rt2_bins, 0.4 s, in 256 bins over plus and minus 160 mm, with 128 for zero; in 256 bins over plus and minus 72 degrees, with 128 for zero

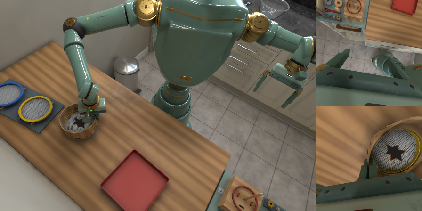R 409 -419 63, 0 0 -100, 26 -96 0, 3. L 366 291 323, 34 -21 -92, -55 -83 -1, 110. Base. Camera 849 -188 891, -55 6 -83, -7 99 12

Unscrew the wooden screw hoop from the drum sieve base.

0 96 101 128 127 128 200 255 128 128 128 128 128 128 0 128 128 128
